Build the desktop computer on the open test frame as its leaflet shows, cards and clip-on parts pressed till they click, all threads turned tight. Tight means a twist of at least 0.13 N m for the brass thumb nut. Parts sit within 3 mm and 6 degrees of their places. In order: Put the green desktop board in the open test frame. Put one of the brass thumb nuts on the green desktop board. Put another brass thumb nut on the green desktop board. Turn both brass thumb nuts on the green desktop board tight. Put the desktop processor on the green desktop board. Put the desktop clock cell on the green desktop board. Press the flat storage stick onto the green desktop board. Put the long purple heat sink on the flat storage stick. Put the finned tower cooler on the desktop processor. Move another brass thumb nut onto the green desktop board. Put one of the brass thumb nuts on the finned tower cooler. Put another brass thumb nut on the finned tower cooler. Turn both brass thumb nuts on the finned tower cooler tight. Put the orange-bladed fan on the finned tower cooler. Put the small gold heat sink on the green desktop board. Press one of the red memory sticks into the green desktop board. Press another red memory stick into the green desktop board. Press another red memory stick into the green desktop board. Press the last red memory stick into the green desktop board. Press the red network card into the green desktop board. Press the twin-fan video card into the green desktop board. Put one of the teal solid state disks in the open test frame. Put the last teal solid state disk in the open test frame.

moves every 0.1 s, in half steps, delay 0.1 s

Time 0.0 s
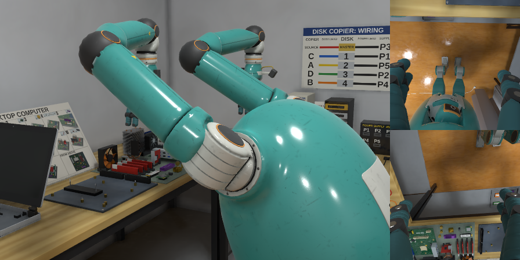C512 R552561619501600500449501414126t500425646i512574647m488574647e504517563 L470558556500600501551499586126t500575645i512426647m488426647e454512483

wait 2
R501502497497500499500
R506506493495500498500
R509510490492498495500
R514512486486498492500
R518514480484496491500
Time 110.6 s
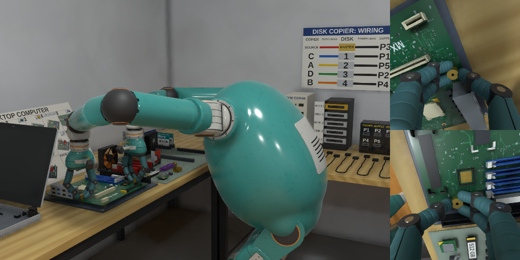C512 R449624625499600501417499556007t500488645i512512646m488512646e475562694 L411624584497600503418499443007t500512644i512488646m488487646e456546524

Rt500497500i500503500m500503500 Lt500502500m500498500
Lt500502499i500498499m500498499
Ri500501499m500502500
Li500498500
hold
Rt500499500m500501500 Lt500499500i500500501
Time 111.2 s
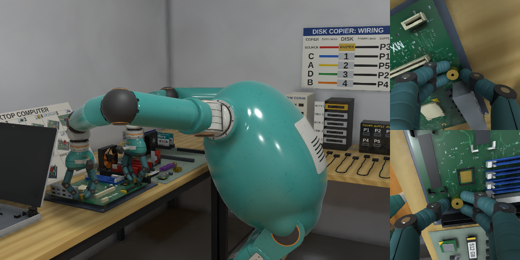C512 R449624625499600501418499557016t500483645i512517646m488516646e475562694 L411624584496600503418499443014t500515644i512484646m488484645e456546524

Rt500498500i500501501m500502500 Lt500500501i500499500
Lt500501501i500499500m500499501
R500494500t500498501i500501501 L500496500
R500490500m500501501 L500490500500494500500t500502501i500499501
R500482500 L502482499500464500500t500502501
R500478500 L504480500500432500500t500502501i500499500m500499500
R500484500 L504486499499418498500
L502494499499420498500t500501500
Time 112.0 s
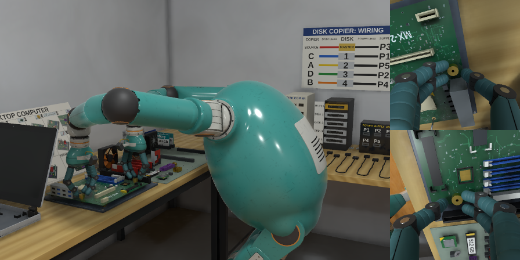C512 R449620625499600501418499557020t500481646i512518647m488518647e475560694 L412621584496600502436499424018t500518645i512483647m488483646e456545523

L500498500499448498500
hold
hold
hold
L500506500500500500500
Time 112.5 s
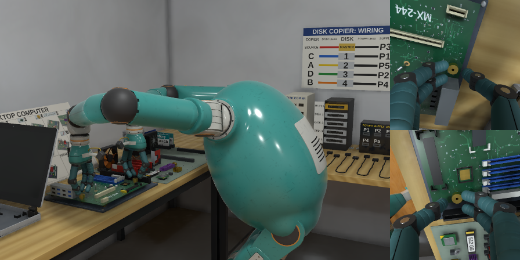C512 R449620625499600501418499557020t500481646i512518647m488518647e475559694 L412620583497600500469499405019t500519645i512482646m488482646e456545524

L500512500
L500516500502498499500
L500518500
L500514500500500500500
L500506500
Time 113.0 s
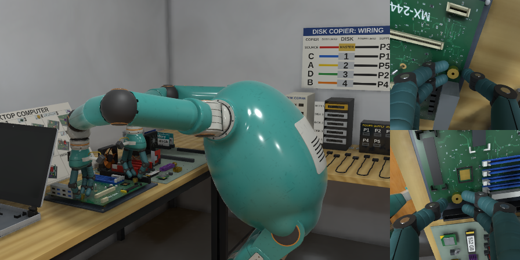C512 R449620625499600501418499557020t500481646i512518647m488518647e475559694 L412624583498600500470500405019t500519645i512482646m488482646e455546524

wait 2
Lt500495500i500504500m500505500
L497500499500502500500
Lt500495500i500504500m500505500
Lt500495500i500504500m500501500
Lt500497499i500502499m500503499
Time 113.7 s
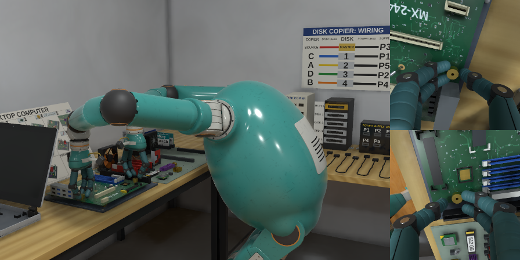C512 R449620625499600501418499557020t500481646i512518647m488518647e475559694 L412624583498600500468500405011t500514645i512486647m488485647e455546524

Lt500485493i500512495m500513495
Lt500475485i500521490m500522490
Lt500471481i500524488m500525487
Lt500471481i500524488m500525487
Lm500524488
Lt500472482
hold
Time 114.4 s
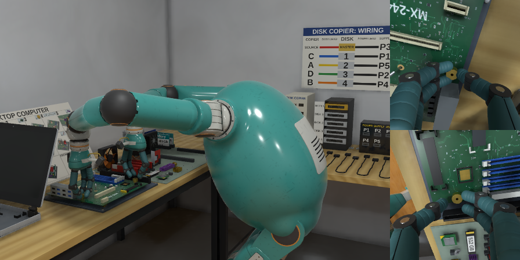C512 R449620625499600501418499557020t500481646i512518647m488518647e475559694 L412624583498600500468500405004t500510644i512489645m488489646e455546524

hold
hold
L501496502
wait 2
L501496502500512500500
L500496500501524502500
L500496500501530502500
L502496499498530501500
L502496499498530501500
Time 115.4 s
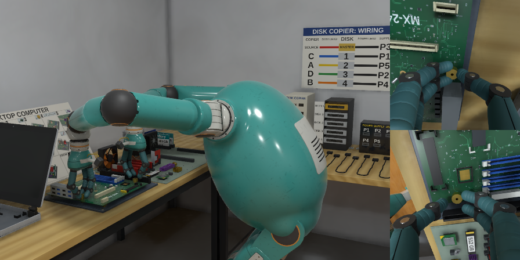C512 R449620625499600501418499557020t500481646i512518647m488518647e475559694 L412624583497600501453500412004t500510644i512489645m488489646e455546524

L502496499500528500500
L502496499500522500500
L502496499500516500500
L502496499500512500500
L502496499500510500500
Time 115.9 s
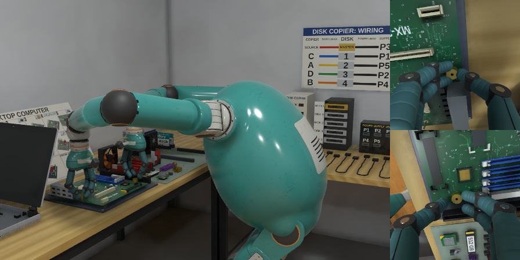C512 R449620625499600501418499557020t500481646i512518647m488518647e475559694 L411624583497600502436499423004t500510644i512489645m488489646e456546524

L502496499498510501500
L502496499498510501500
L502496499500512500500
L502496499500512500500
L502500499500496500500
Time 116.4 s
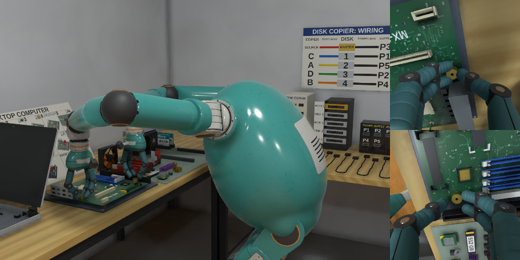C512 R449620625499600501418499557020t500481646i512518647m488518647e475559694 L411624583497600502429499430004t500510644i512489645m488489646e456546524

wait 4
Lt500481490i500516493m500516493
Lt500495498i500504499m500504499
Lt500501500i500499500m500499500
Lt500502500i500498500m500498500
Lt500502499i500497499m500497499
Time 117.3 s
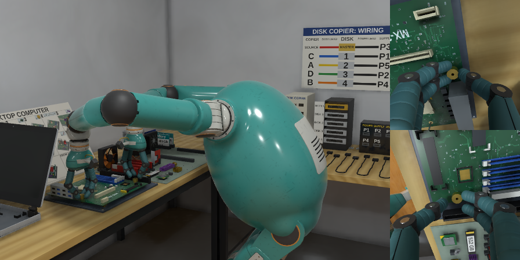C512 R449620625499600501418499557020t500481646i512518647m488518647e475559694 L411624584497600502432499427008t500513645i512487646m488487646e456546524

L500500500t500502499
Li500498500m500499499
Lm500499500
R500492500 L500494500
R500472500 L500480500
R500454500 L502468499
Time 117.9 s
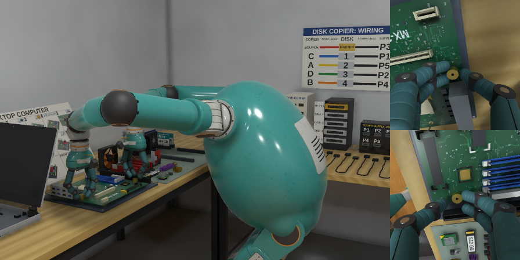C512 R449618625499600501418499557020t500481646i512518647m488518647e475558694 L412623583497600502432499427014t500515644i512484645m488484646e456546524

R501448497 L502472499498500501500t500501500
R501456497502500499500 L499484498t500502501i500499500m500499500
R500476500 L497494499t500503502i500498501m500498501
hold
Lt500502501
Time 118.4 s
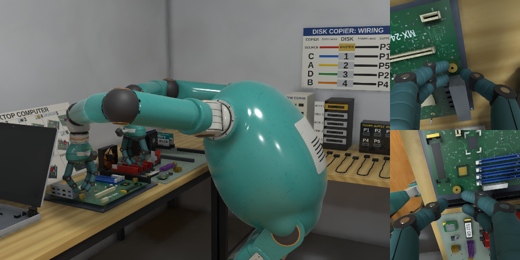C512 R449608625499600501418499557020t500481646i512518647m488518647e476553693 L412618583496600501432498427016t500517645i512484646m488483646e457545523

hold
hold
hold
L500502500
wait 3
Lt500501500i500498500m500498500
Lt500511503i500488503m500489503
Lt500527505i500471505m500470505
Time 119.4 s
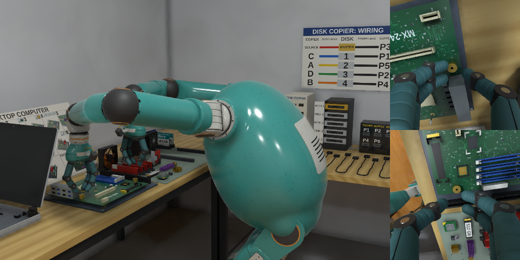C512 R449608625499600501418499557020t500481646i512518647m488518647e476553693 L411618583496600501432498427021t500520646i512481647m488481647e456545523

Lt500542503i500455502m500459502
Lt500544497i500457497m500460498
Lt500530495i500471495m500471495
Lt500516495m500484496
hold
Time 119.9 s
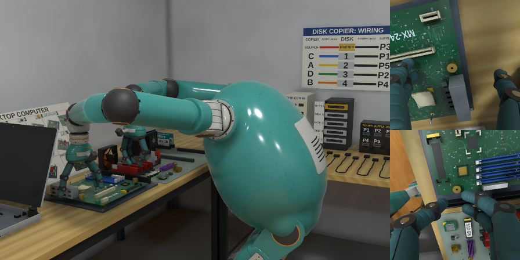C512 R449608625499600501418499557020t500481646i512518647m488518647e476553693 L411618583497600501432498427126t500572647i512428648m488430648e456545523

Lt500502499i500499499
R503500507500504500500 L503496503500504500500t500494500i500506500m500505500
R513496529500518500500 L513480512500516500500t500487500i500512500m500511500
R522490554500532500500 L526470522498530501500t500488500i500511500m500511500
R530486574498542501500 L537474535498546501500t500491499i500510499m500510499
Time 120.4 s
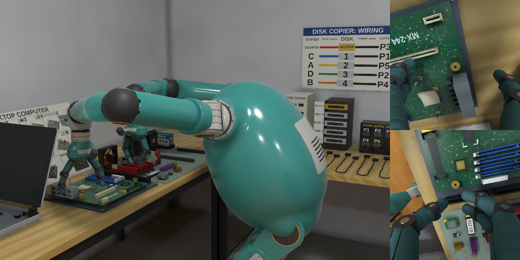C512 R452607630499600501425499567020t500481646i512518647m488518647e476552700 L414615586496600501424498435110t500564646i512437647m488437647e457545523

R535486583498548501500 L543486541497554499500t500493499i500510499m500510499
R537486587500550500500 L547494544497558499500t500495500i500511500m500510500
R537484587502550499500 L547498544497558499500t500494500i500512500m500512500
R537484587499552498500 L548500542497558499500t500493500i500512496m500512497
R537486587499552498500 L547500544497558499500t500492500i500512492m500511493
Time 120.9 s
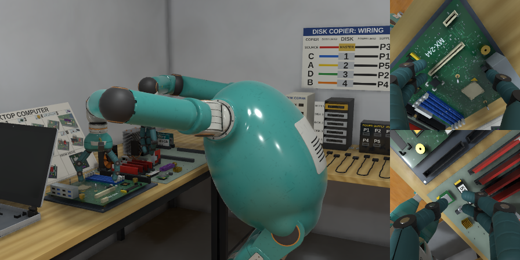C512 R460604651499600501458499591020t500481646i512518647m488518647e482550719 L425613596497600501403497478086t500555645i512452647m488452647e454545526

R538486588501550497500 L547502544499558498500t500492500i500513485m500513486e479494525
R537484587502550499500 L547502544499558498500t500492497i500512488m500512487e477494530
R536486585500550500500 L546500543497558499500t500491493i500510492m500511491e473502531
R537486587500550500500 L546500543497558499500t500491490i500509498m500510497
R537486587499550498500e575484568 L547500544499558498500t500487487i500506499m500506499
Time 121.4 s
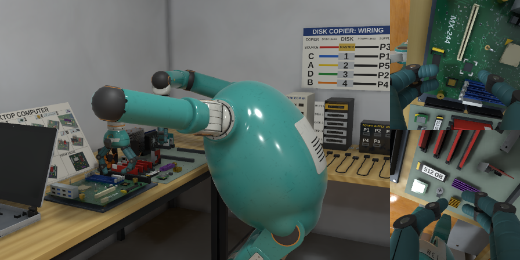C512 R472599677499600500510500600020t500481646i512518647m488518647e500547746 L439613609498600500407498537049t500540639i512473631m488473631e446545535

R537486587499550498500e584482564 L547500544499558498500t500489491m500504500
R537486587502550499500e586486559 L547500544500558500500t500492495
R537486587502550499500e590488552 L549500544500558500500t500495498i500501500
R536484585500550500500e596486545 L546500543499558498500t500495500
R537486587499550498500e600488539 L547502544497558499500t500500501
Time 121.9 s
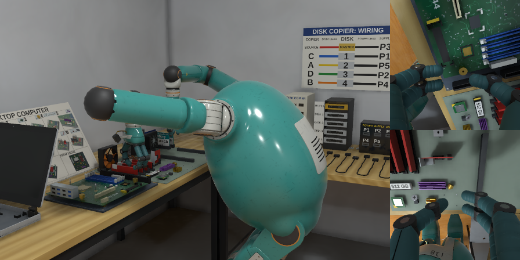C512 R482595700499600500554500584020t500481646i512518647m488518647e525543761 L452613621499600501440499580032t500526629i512477630m488477631e438546548

R537486587499550498500 L547504544497558499500t500498500
R537486587501550497500 L546508543499558498500
R536484585502550499500 L545510541499558498500
R536484585500550500500 L545512541500558500500
R537486587500550500500 L544516543500558500500e484508570
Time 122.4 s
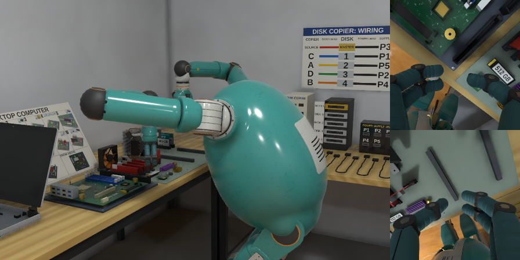C512 R491592721500600500584500554020t500481646i512518647m488518647e546541767 L463615631499600500486500599030t500525629i512477630m488477631e432549562

R537486587502550499500 L543520541499558498500
R536486585502550499500 L543522539499558498500
R532486580500548500500 L541524536501554497500
R527488567500540500500 L534522532502544499500
R522492547500528500500 L524516523500532500500
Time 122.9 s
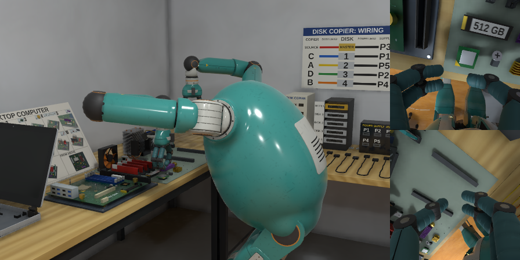C512 R500588744500600500599500511020t500481646i512518647m488518647e569540766 L475620641500600500537500593030t500525629i512477630m488477631e429553581

R511496524502514499500 L512508510500518500500
hold
L500500500
hold
Rt500499500i500501500m500501500
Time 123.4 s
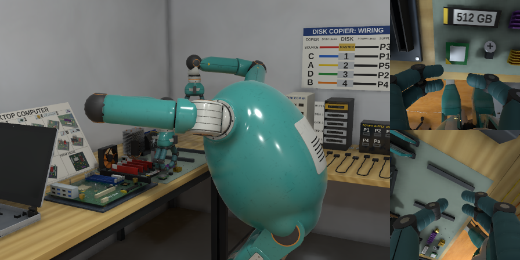C512 R502587748500600500600500502020t500481646i512518647m488518647e574540765 L477622644500600500548500588030t500525629i512477630m488477631e429555587

Rt500489503i500511503m500511503
R500500500t500473505i500530505m500530505
Rt500458502i500541502m500546501
Rt500456496i500540497m500543496
Rt500470495i500530495m500528495
Rt500484496m500513496
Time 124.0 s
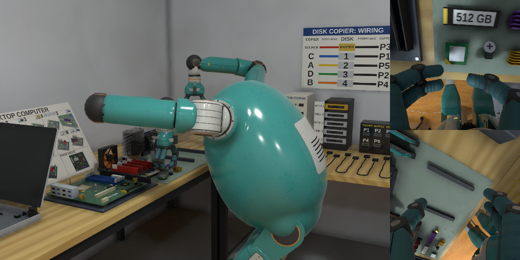C512 R502587748500600500600500502103t500440649i512557650m488561650e574540765 L477622644500600500547500588030t500525629i512477630m488477631e429555587

Ri500507498
hold
Rt500506500i500495500m500495500 L495502504
Rt500513500i500488500m500488500 L480512514499500498500
Ri500489500m500488500 L470526522
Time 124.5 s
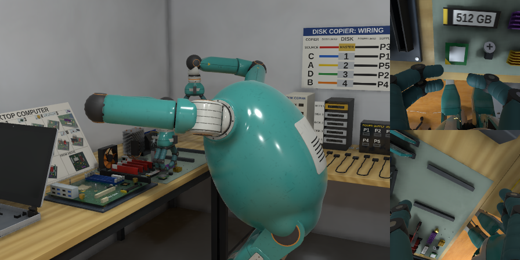C512 R502587748500600500600500502126t500426646i512572647m488572647e574540764 L477622644500600500547500588030t500525629i512477630m488477631e429555587

Rt500510499i500490499m500489499 L477536517
Rt500507500i500490500m500489500 L489536506502500499500
Rt500506500i500489500m500488500 L496520501
Rt500506500i500488500m500488500
Rt500507500i500489498m500488496
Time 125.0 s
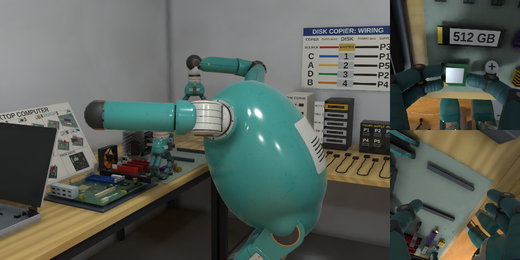C512 R502587748500600500600500502094t500442646i512554647m488552647e574540765 L472629647502600501548499588030t500525629i512477630m488477631e429561586

Rt500508500i500489493m500488490
Rt500508500i500488487m500487485 L500500500
Rt500509497i500488486m500489488
Rt500509493i500489491m500490494
Rt500509490i500490496m500492498
